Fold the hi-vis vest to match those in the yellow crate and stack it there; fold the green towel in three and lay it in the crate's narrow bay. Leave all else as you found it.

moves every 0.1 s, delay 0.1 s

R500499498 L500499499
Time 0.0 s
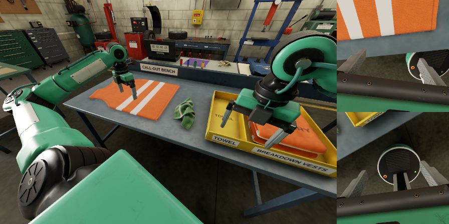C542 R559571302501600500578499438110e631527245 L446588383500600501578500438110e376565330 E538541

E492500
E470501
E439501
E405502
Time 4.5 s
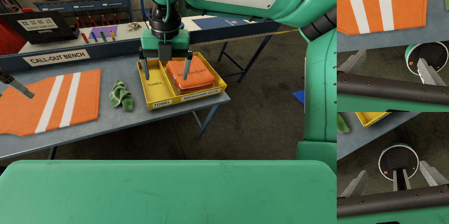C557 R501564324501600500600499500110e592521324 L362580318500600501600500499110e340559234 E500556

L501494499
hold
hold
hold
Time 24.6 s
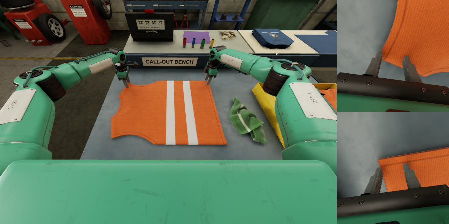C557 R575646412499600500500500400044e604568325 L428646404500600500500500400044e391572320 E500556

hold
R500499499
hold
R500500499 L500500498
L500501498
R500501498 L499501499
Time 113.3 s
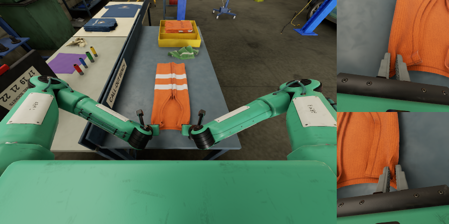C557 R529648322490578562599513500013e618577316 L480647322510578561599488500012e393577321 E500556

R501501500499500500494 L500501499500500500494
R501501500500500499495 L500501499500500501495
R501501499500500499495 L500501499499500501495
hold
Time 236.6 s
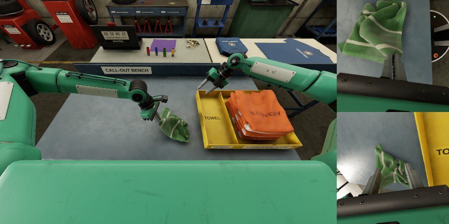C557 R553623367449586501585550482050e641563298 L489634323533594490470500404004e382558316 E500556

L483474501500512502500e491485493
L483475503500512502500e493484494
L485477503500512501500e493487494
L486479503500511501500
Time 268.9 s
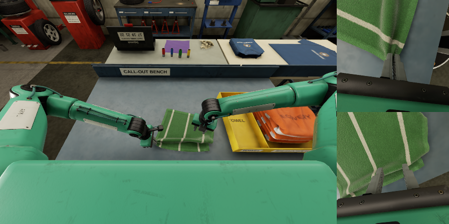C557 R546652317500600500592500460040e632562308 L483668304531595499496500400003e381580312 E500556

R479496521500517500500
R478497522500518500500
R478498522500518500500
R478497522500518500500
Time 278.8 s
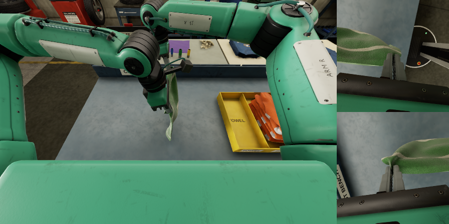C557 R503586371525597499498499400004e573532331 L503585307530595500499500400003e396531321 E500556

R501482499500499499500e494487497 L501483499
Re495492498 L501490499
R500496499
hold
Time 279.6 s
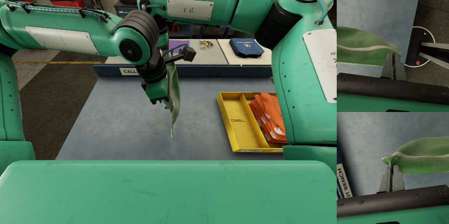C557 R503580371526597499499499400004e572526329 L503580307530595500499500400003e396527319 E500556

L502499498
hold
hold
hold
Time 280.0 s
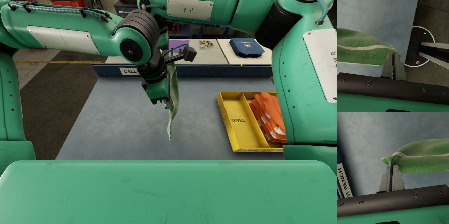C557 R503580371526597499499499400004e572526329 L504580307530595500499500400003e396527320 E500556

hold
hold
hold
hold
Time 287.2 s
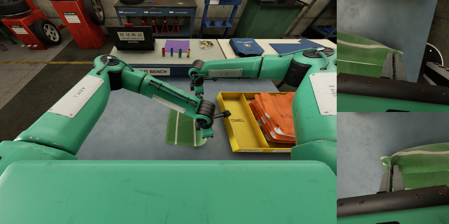C557 R553643371526597500500500400004e610554323 L553643307531595499500499400003e450566333 E500556

R511511499 L511511499
R507507499 L508507499
R504503499 L504503499
hold
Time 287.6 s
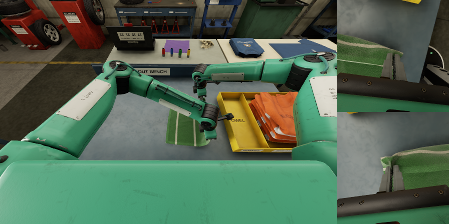C557 R558648371526597500500500400004e612557321 L558648307531595499500499400003e455570332 E500556

L499499499
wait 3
R498499499 L498499499
R497499499 L497499500
hold
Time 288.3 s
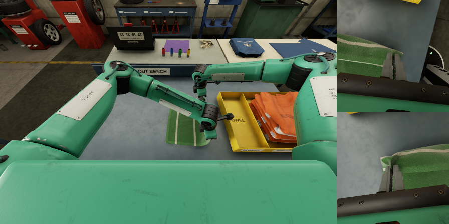C557 R558648371526597500500500400004e613557321 L558648307531595499500499400003e455570332 E500556

hold
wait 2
R497499499501501501500 L496500499501500500500
R494500499501501502500 L491501499501501500500
R491502499500501503500 L486502499501501501500
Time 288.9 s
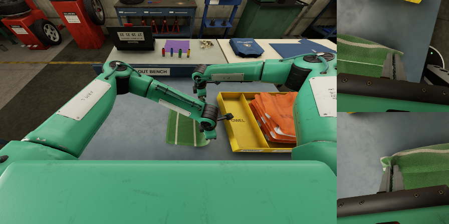C557 R557648371525597500500500400004e612557321 L557648307531595500500500400003e455570332 E500556

R489505499500501504500 L482504500501502501500
R487507499501502505500 L481507500501502501500
R486508500501502505500 L480509499500502501500
R486509500501502505500 L480510499500502502500e488500501
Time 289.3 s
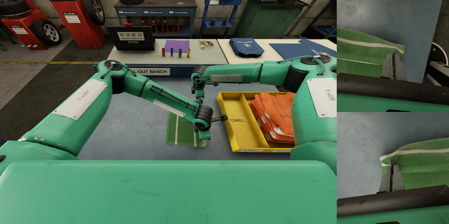C557 R554651371520598500497501400004e612560322 L551650307530595500497501400003e450570333 E500556

R486511499501502504500 L480511500501502503500
R486513499500502504500 L482513501501501503500
R485514500500501504500 L483516500501501502500
R487516500501501504500 L483517500500501502500
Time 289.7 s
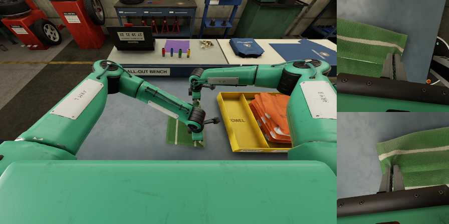C557 R548656371514599500494501400004e610564323 L543655307527596500495502400003e445571333 E500556

R489516500501502504500 L485516500500502502500
R490517499500502505500 L487517500501502503500
R491517499500502505500 L490518500
R493517499501502505500 L491518500501501502500
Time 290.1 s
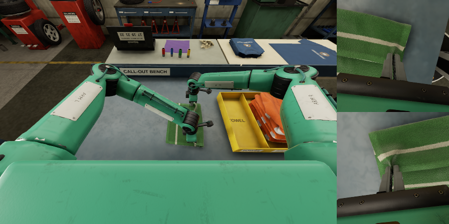C557 R543663372507600500492501400004e608569323 L537663308524597500492502400003e443574333 E500556

R494516500501501504500 L492517500500502502500
R495513500500501503500 L494513499e501504499
R497509499500501503500 L496510499500501501500
R498504499 L498504500
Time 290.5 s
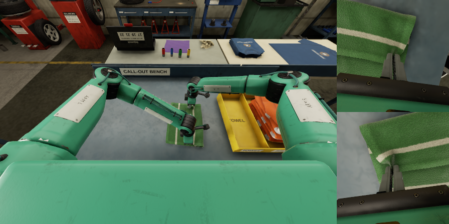C557 R541670372501600500490500401004e607574322 L534670308521598500490502401003e442577332 E500556

hold
L499499499
hold
R499498499500500499536 L499499499501500500537
L499498499
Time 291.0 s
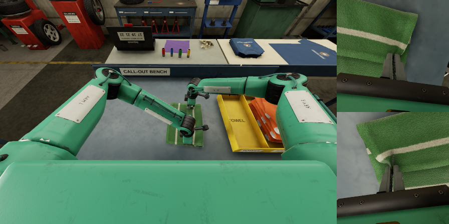C557 R541672372500600500489500401004e608575322 L534671308521598500490502401003e443578332 E500556

R499497499500500500500 L499497499500500500500
L499498499
R500497499 L499498499
R500495499 L499495499
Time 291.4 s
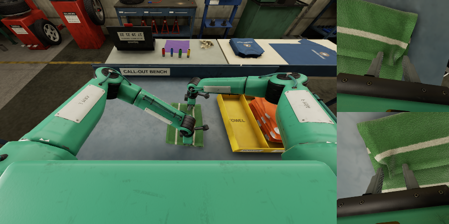C557 R541671372500600500489500401040e608575322 L534671308521598500490502401040e442577332 E500556

R499490499 L499490499
R497483499500500497500 L498484499499501498500
R495478499499501494500 L496479499499501497500
R491478501499501492500e480484512 L491479500499501496500
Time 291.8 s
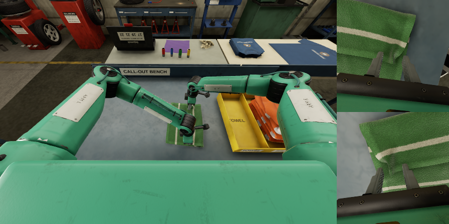C557 R540667372501600500489500401040e608573322 L533667308521598500489502401040e441575332 E500556

R488482502499501490500e473487514 L487483501498501495500
R484490504499500489500 L483491502498501494500
R480497504498500488500 L479498502499500492500
R476501505498500487500 L474502502499500492500
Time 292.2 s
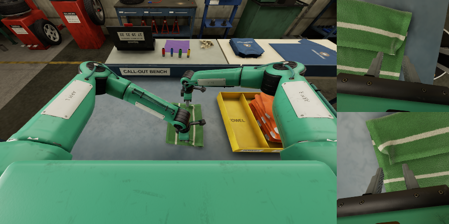C557 R536660373515599498488500401040e598567327 L529660309528596497488501401040e431572333 E500556

R473502506499500486500 L471503502499500492500e456504491
R472503506499500486500 L471504502499500492500e457501490
R473504506499500487500 L471505502499500492500
R475507504499500488500 L473506502499500492500
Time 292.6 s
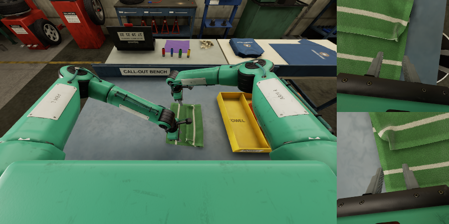C557 R526662376534594496488500401040e577569332 L518662310540592496488501401040e414574329 E500556

R478508503499500490500 L476507502499500493500
R480510502499500492500 L479511501499500494500
R484511501500499493500 L483512500499500495500
R487510500500499494500 L487511501500500496500
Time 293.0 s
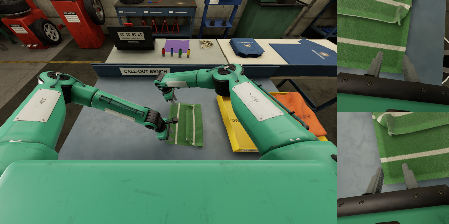C557 R516665378547588494487500401040e557575332 L508665311549587495488501401040e399576323 E500556

R491507499500500496500 L491508500500500497500
R496504499 L496504499
hold
hold
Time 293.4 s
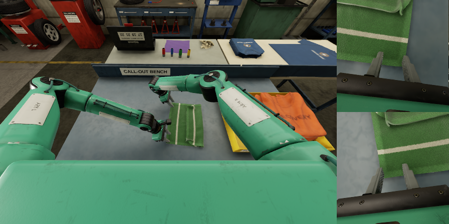C557 R512669379553585493488500401040e548579330 L504669312553584494489501401040e394578320 E500556

hold
hold
hold
L501500499
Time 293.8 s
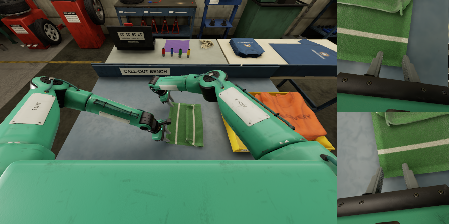C557 R512669379553585494488500401040e547579330 L504669312553585494489501401040e393578320 E500556

R502499498 L502500499
hold
R502499499 L502499499
hold
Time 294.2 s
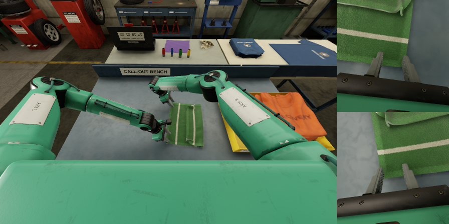C557 R512669379553585494488500401040e548579330 L504669312553585494489501401040e394579320 E500556

hold
R504496498500500501460 L504496499500501501460
R508492498500500502500 L508492498500501503500
R513487499501500503500 L513488497500500504500
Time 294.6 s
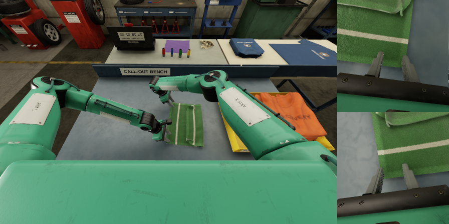C557 R513668378552585494488500401032e549579330 L505668312553585494488500401028e395578321 E500556

R516486498501500505500 L517488496500500505500
R520490497501500507500 L521490496501500507500
R523495497501500508500 L524493496501500508500
R525498497501500509500 L525496496501500509500
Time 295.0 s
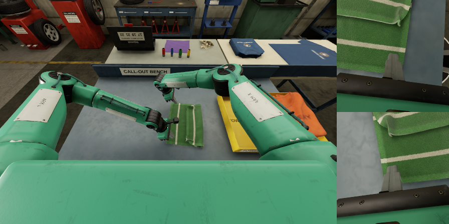C557 R519664378547588495488500401000e561573333 L511664311546589494488500401000e403576325 E500556

R526498497501500510500 L526497496501500510500e544492515
R526499497501500510500 L526498495502500510500
R526499496501500510500 L526498495502500510500
R525499496501500509500 L525499494501500509500
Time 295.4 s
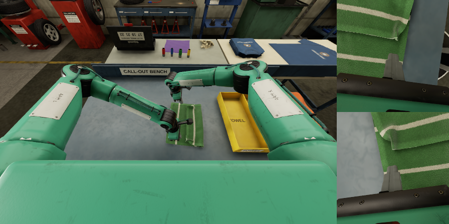C557 R529663377534594496488500401000e579570332 L521663310533594496488500401000e421573331 E500556

R523499497501500508500 L522499495501500508500
R518499497500500506500 L517499496501500506500
R513499498500500504500 L512499497501500504500
R506502498 L506503498
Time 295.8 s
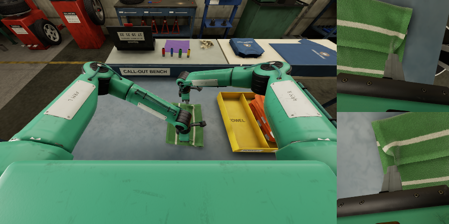C557 R538663376523597497488500401000e593569329 L530663308522598497488500401000e436572333 E500556

R502505498 L501506499
R499507499 L499508499
R499506499 L499507500
R499505497 L500506501
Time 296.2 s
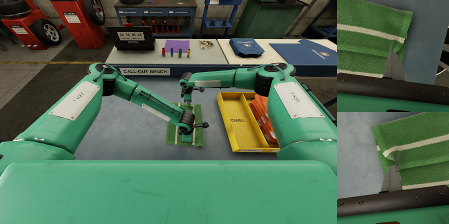C557 R540666376521598497488500401000e596570328 L532665308520598497488500401000e440574333 E500556

R499504495 L500505503
R499504493 L500504504
R499503492 L500504506e501499500
R498503492 L500504506
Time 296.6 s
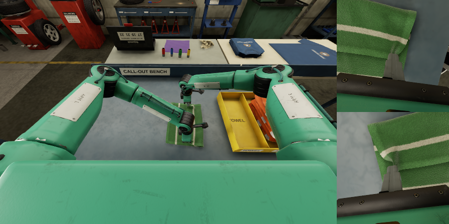C557 R540668374521598498488500401000e596571328 L532668309520598497488500401000e440575332 E500556

R498504492 L500504506
R499505492 L500504505
R499505493 L500504505
R499505494 L500506504
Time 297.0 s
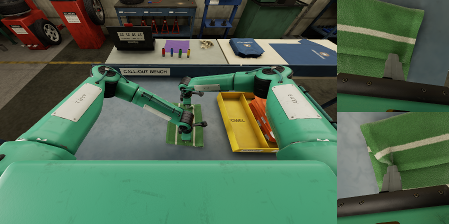C557 R539670371521598498488500401000e596572327 L533670312520598497487500401000e440576332 E500556

R499506495 L500506502
L500503500
hold
hold
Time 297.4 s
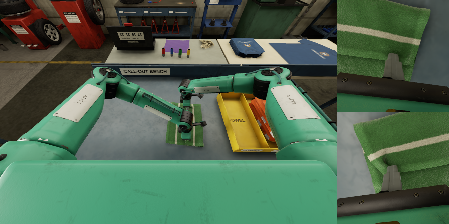C557 R539673370521598497488500401000e596574327 L533672313520598497488500401000e440577332 E500556

hold
L499500500
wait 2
R499500500
hold
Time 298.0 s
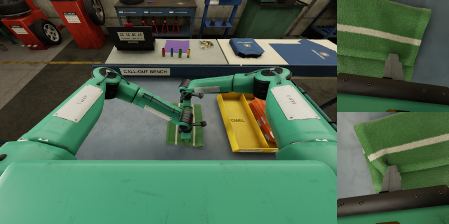C557 R539673370521598497488500401000e596574327 L533673314520598497488500401000e440577332 E500556

hold
R499499499
hold
R499500500 L500499497
R499500502 L500500494
R499500505 L500501492
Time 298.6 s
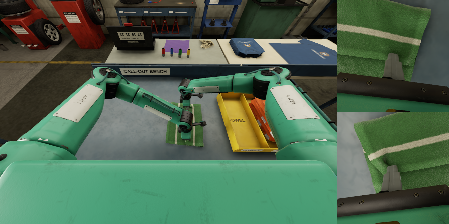C557 R539673370521598497488500401000e596574327 L533673313520598497488500401000e440577332 E500556

R500500506 L499500491
R500500507 L498500490
R501500507 L498500490
R501500507 L498500491
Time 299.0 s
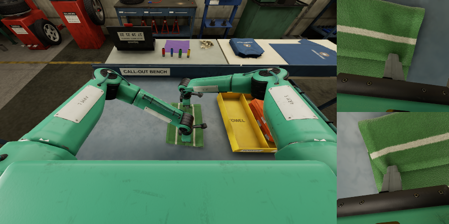C557 R539673373521598497488500401000e594574328 L533673310520598497488500401000e441578332 E500556

R501501507 L498499491
R500499508 L498499491
R500499508 L498499491
R500499508 L499499493
